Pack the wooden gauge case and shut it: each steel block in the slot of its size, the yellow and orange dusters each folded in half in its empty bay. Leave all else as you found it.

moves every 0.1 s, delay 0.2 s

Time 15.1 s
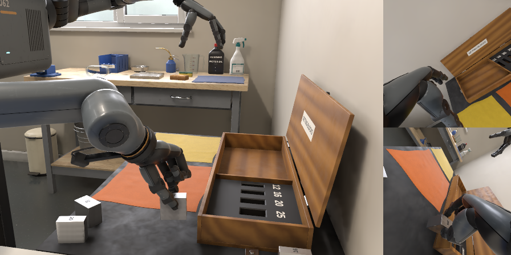C517 R493578393540592495528493596007t514529623i525563624m506544569r487540560e384525352 L509510510500600500401500512096t517513622i529394623m506393625r482393621e427470585

R543479508500502500500t506522493i498479492m500500497
R550491509500503500500t506521493i498480492r500501499
R552496509t506519493i498481492m500501498
R551497509500502499500t505519494r500501499
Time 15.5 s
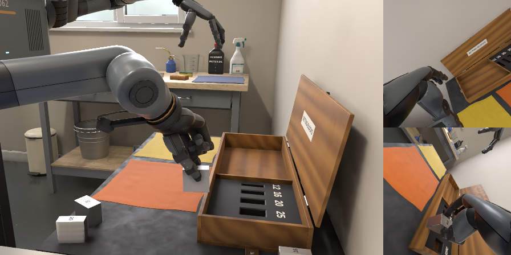C517 R507566395539592494531493595007t515529623i525563625m506544565r487541557e395523353 L509510510500600500401500512096t517513622i529394623m506393625r482393621e427470585

R544503508500502499500t505518494m500501499
R535513507500502499500t505519494
R523520504
R510522502t505520493
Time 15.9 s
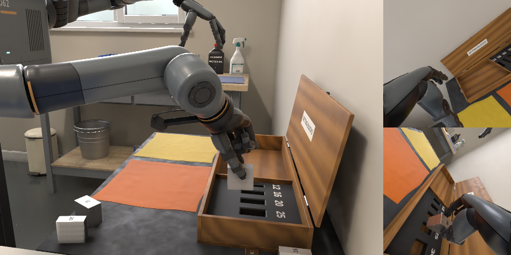C517 R527567399539592493534493594008t516529623i525563624m506545564r486542556e414524363 L509510510500600500401500512096t517513622i529394623m506393625r482393621e427470585

R502515500
R499506500
hold
hold
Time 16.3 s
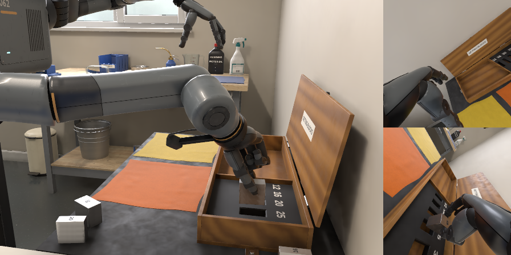C517 R532575399540592493534492594009t516529623i525563624m506545564r486542556e420526370 L509510510500600500401500512096t517513622i529394623m506393625r482393621e427470585

Rt505521493i498480491
hold
hold
Rt505523492i498478491
hold
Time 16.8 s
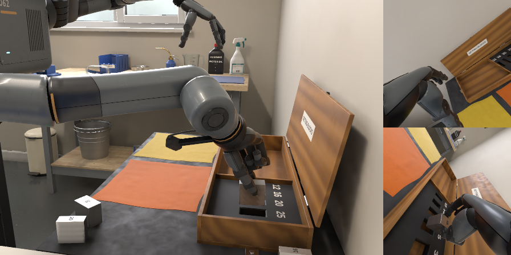C517 R532575399540591493534492594008t516529623i525563624m506545564r486542556e420526370 L509510510500600499401500512096t517513622i529394623m506393625r482393621e427470585

R499498500
R498497500
hold
R499498500
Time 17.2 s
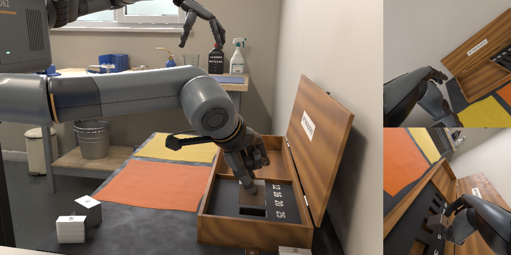C517 R532575399540591493534492594008t516529623i525563624m506545564r486542556e420526370 L509510510500600499401500512096t517513622i529394623m506393625r482393621e427470585

hold
hold
R501502500500502501500
R502507499501503502500
R502509499502502502500
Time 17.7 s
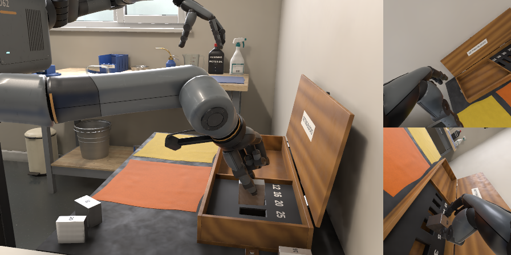C517 R532575399540591493534492594008t516529623i525563624m506545564r486542556e420526369 L509510510500600499401500512096t517513622i529394623m506393625r482393621e427470585

R502509499501502502500
R501509499
R500510499
R499511500
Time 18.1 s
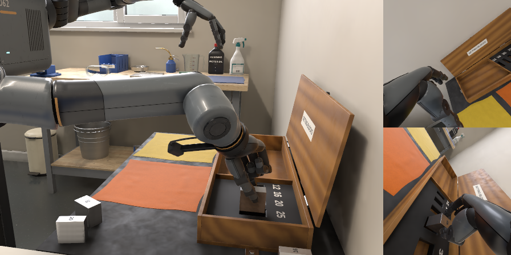C517 R533580399537593493538492592008t516529623i525563624m506545564r486542556e421527372 L509510510500600499401500512096t517513622i529394623m506393625r482393621e427470585

R498513499500500500500
R499507499
hold
Rt506522493i498478491
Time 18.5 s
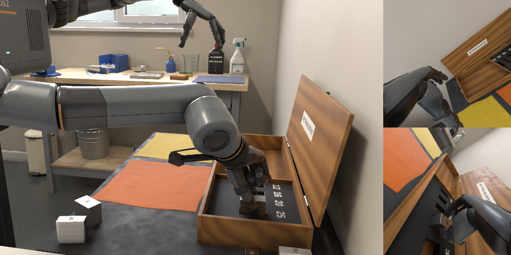C517 R533585399537593493538492592008t516529623i525563624m506545564r486542556e422528373 L509510510500600499401500512096t517513622i529394623m506393625r482393621e427470585

hold
R499499500t504516495i498483494
Rt501506499i499494499
Rt500499500i500501500
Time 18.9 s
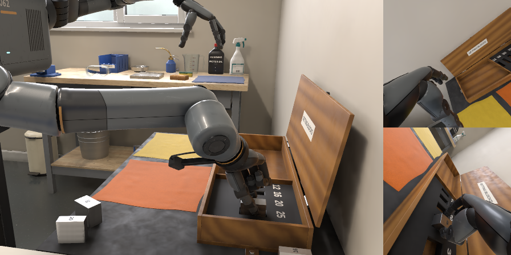C517 R533586399537593493538492592008t516529623i525563624m506545564r486542556e422528374 L509510510500600499401500512096t517513622i529394623m506393625r482393621e427470585

Rt500499500i500501500
Rt500498500i500501500
Rt500498500i500501500
Rt500494500i500505500m500500502r500499502
Rt501489500i501513499m500499505r500499505
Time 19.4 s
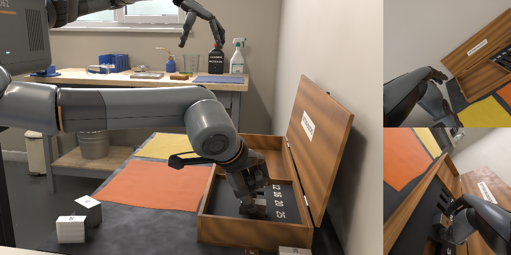C517 R533585399537593493538492592012t516527623i525566625m506545564r486542556e422528373 L509510510500600499401500512096t517513622i529394623m506393625r482393621e427470585

Rt501484501i502517500m500498507r500499505
Rt501486500m500499507r500499506
Rm500500506r500499505
Rt500496500r500499504
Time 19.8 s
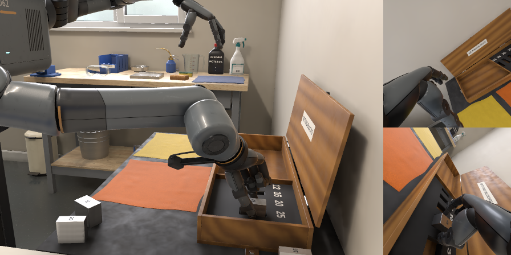C517 R533585398537593493538492592031t517514624i527581625m506543569r487541561e422528373 L509510510500600499401500512096t517513622i529394623m506393625r482393621e427470585

Rr500500503
Rm500500501
R500497500
R500487500
R500477500500501500500
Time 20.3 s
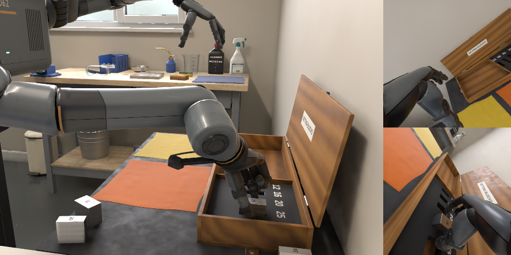C517 R533585398537593493538492592040t517508624i527584625m506544574r487540566e422528373 L509510510500600499401500512096t517513622i529394623m506393625r482393621e427470585

R500472500501505500500
R499472501501510500500
R494475501502515501500e487497485
R487480501502518501500e481501484
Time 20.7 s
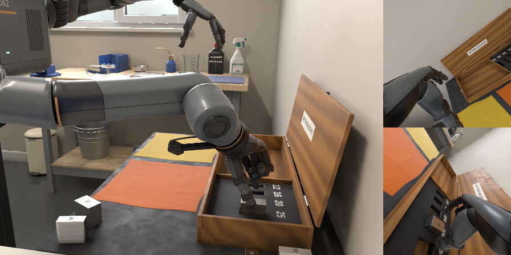C517 R533577399536593492541492591039t517508624i527584625m506543575r487540567e421527371 L509510510500600499401500512096t517513622i529394623m506393625r482393621e427470585

R482487501502518501500
R478494502502518501500
R474498501502519501500
R471500502502519500500
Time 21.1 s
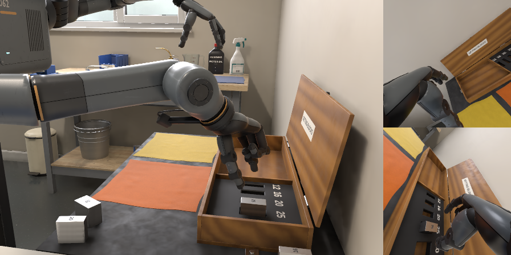C517 R528569399532593485562491578039t517508624i527584625m506543575r487540567e413527365 L509510510500600499401500512096t517513622i529394623m506393625r482393621e427470585

R470500502502518501500
R470500501502518501500
R470501501502519501500
R470501501502519501500
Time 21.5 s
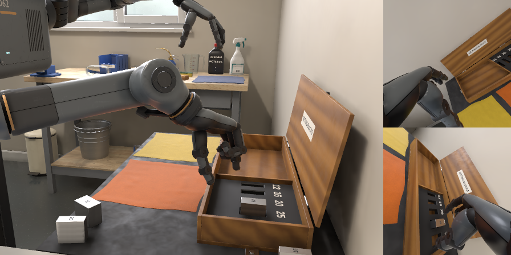C517 R517568399528594480580489560039t517508624i527584625m506543575r487541567e402534363 L509510510500600499401500512096t517513622i529394623m506393625r482393621e427470585

R470501501502519501500
R470501501502518501500
R470501501501518502500
R470501501501519502500
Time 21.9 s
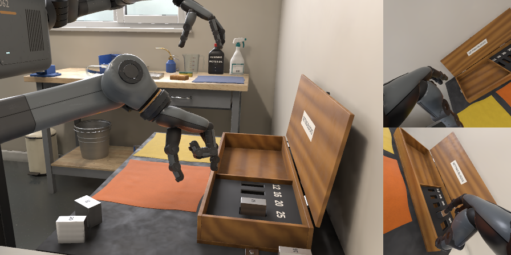C517 R503567399520595476594488531039t517508624i527584625m506543575r487541567e391541365 L509510510500600499401500512096t517513622i529394623m506393625r482393621e427470585

R470502501502519502500
R470502501502519502500
R470501501501518502500
R470502501501518502500
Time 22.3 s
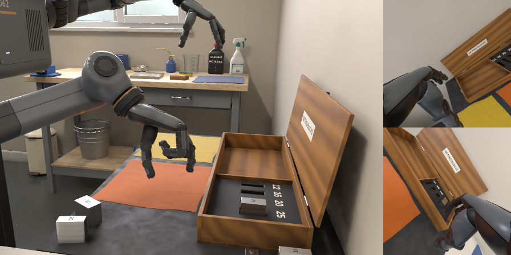C517 R491567399513596474599489507039t517508624i527584625m506543575r487541567e383546370 L509510510500600499401500512096t517513622i529394623m506393625r482393621e427470585

R470502501502519502500
R470502501502519502500
R470501501501519502500
R469502501501518502500
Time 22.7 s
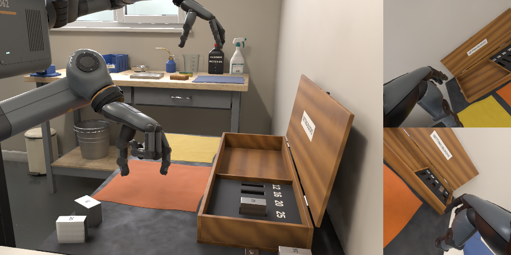C517 R476567399503597475597490476039t517508624i527584625m506543575r487541567e376551375 L509510510500600499401500512096t517513622i529394623m506393625r482393621e427470585

R469502500502518502500
R470502500502518502500e490506512
R471502501501518502500e490507517
R473504501501518503500e487511529
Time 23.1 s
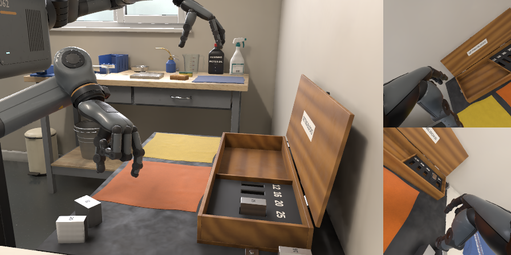C517 R463567399496598478586492450039t517508624i527584625m506543575r487541567e370554381 L509510510500600499401500512096t517513622i529394623m506393625r482393621e427470585

R476508501502517503500e484511535
R478514501502515502500e481509533
R485520501501509501500e479505527
R492522500e480501520
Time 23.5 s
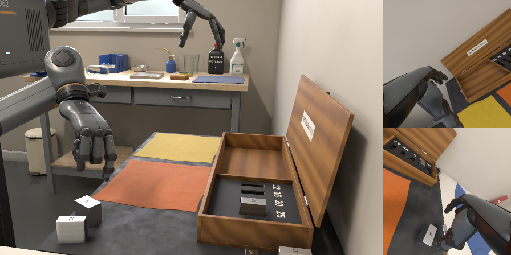C517 R451569399489598483570495428039t517508624i527584625m506543575r487541567e364558392 L509510510500600499401500512096t517513622i529394623m506393625r482393621e427470585

R496515500e488499511
Re496500503
hold
hold
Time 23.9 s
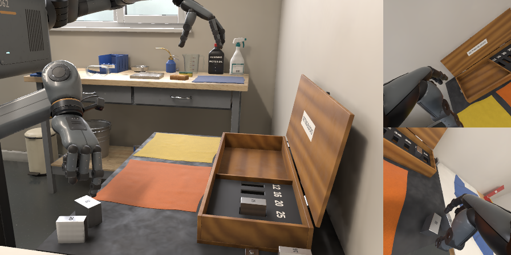C517 R446576399487598485563496423039t517508624i527584625m506543575r487541567e356559400 L509510510500600499401500512096t517513622i529394623m506393625r482393621e427470585

R500500500
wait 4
R501501500
hold
hold
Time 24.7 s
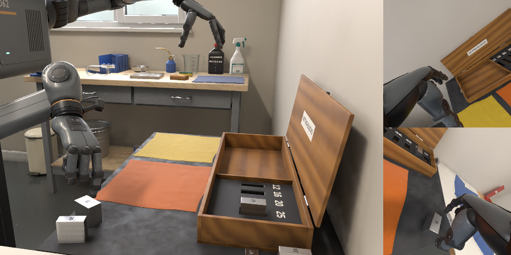C517 R446577400487598485564497423039t517508624i527584625m506543575r487540567e356559400 L509510510500600499401500512096t517513622i529394623m506393625r482393621e427470585

hold
R502507498
R504515497
R504518498
R502517499500501500500
